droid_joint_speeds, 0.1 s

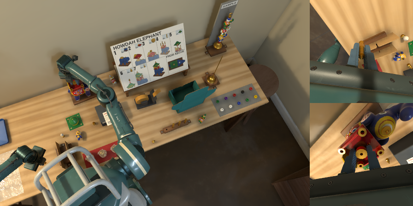R joints 88 19 -92 31 -86 89 -123, 640 -265 930, -3 4 -100, -71 -70 0, 25. L joints 111 34 -120 117 98 -66 108, 384 122 919, 0 0 -100, 51 -86 0, 12. Torso joints 385. Base. Camera -157 -132 2325, 27 -26 -93, -67 -75 2

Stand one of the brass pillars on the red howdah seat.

[0.00, 0.01, -0.01, 0.01, 0.00, -0.01, 2.00, 0.85, 0.00, 0.00, 0.00, 0.00, 0.00, 0.00, 0.00, 0.95, 0.000, 0.000, 0.000, 0.00]
